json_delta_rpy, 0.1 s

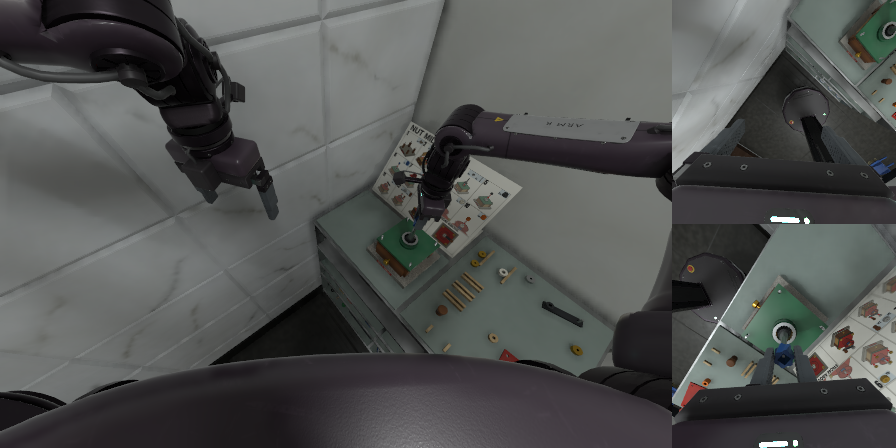R 502 -254 215, -1 0 -100, 98 -20 -1, 27. L 393 148 441, 0 0 -100, -34 -94 0, 110. Base. Camera 128 -4 746, 57 -2 -82, -4 -100 0

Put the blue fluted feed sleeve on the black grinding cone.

{"right": {"position": {"x": -0.3, "y": 0.3, "z": -12.1}, "grip": 0.00}}
